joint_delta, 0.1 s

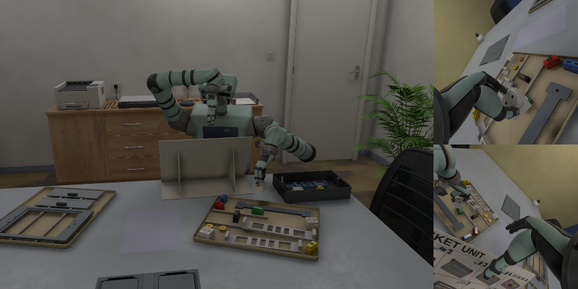R joints 158 50 -86 99 -113 108 -133, 486 4 348, 0 0 -100, 100 0 0, 81, tips 13 -10 103, 18 89 104, 3 90 105. L joints 76 59 -24 98 97 -103 51, 647 219 138, 1 0 -100, -91 41 -1, 21, tips 13 -16 104, 12 -62 105, 5 -38 53. Torso joints 88. Base. Camera 2015 209 742, -94 -12 -31, -12 99 0

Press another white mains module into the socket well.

L422600546572532515547485t504460483i507537483m500500500 B500500500
